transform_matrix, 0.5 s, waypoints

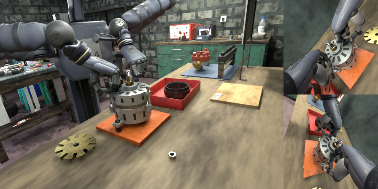R 502 -108 141, 0 -1 -100, 33 94 -1, 0, tips 17 36 105, 19 56 107, 6 44 69, -10 40 61, -21 40 55. L 462 18 141, 0 1 -100, -100 10 0, 0, tips 17 -36 106, 19 -57 108, 7 -44 69, -10 -40 61, -21 -39 55. Camera 1002 -344 345, -75 55 -37, 62 78 -9
right matrix: -0.944 0.331 -0.002 0.502 0.331 0.944 -0.005 -0.108 0.001 -0.006 -1.000 0.141; gripper: 0.000; thumb: 0.017 0.036 0.105; index: 0.019 0.056 0.107; middle: 0.006 0.044 0.069; ring: -0.010 0.040 0.061; little: -0.021 0.040 0.055
left matrix: -0.097 -0.995 -0.003 0.462 -0.995 0.097 0.006 0.018 -0.005 0.004 -1.000 0.141; gripper: 0.000; thumb: 0.017 -0.036 0.106; index: 0.019 -0.057 0.108; middle: 0.007 -0.044 0.069; ring: -0.010 -0.040 0.061; little: -0.021 -0.039 0.055

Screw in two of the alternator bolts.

right matrix: -0.448 0.894 -0.002 0.499 0.894 0.448 -0.001 -0.108 0.000 -0.002 -1.000 0.141; thumb: 0.019 0.047 0.100; index: 0.020 0.047 0.101; middle: 0.006 0.044 0.064; ring: -0.010 0.041 0.057; little: -0.021 0.041 0.053
left matrix: -0.761 -0.648 -0.005 0.464 -0.649 0.761 0.005 0.017 0.001 0.006 -1.000 0.141; thumb: 0.019 -0.046 0.100; index: 0.021 -0.047 0.102; middle: 0.007 -0.044 0.065; ring: -0.010 -0.041 0.058; little: -0.021 -0.040 0.052
